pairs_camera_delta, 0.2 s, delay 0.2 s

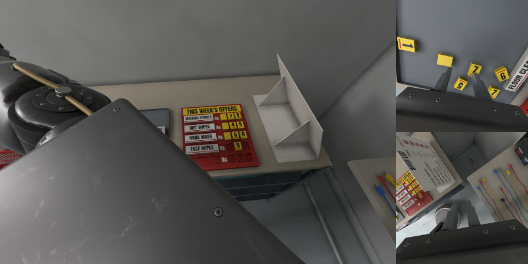R 596 5 292, 3 26 96, 96 27 -10, 20. L -356 52 734, 0 53 85, 99 -12 8, 48. Base. Head 44 58. Camera 720, 0 -53 -85

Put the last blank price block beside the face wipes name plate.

R: position x=+1 y=+0 z=+1 | L: position x=-49 y=+11 z=+17 rotation rx=+0.0 ry=-0.2 rz=-0.4 | base forward=+0 left=+0 turn_left=+0.0 | head pan=-0.1 tilt=+0.0
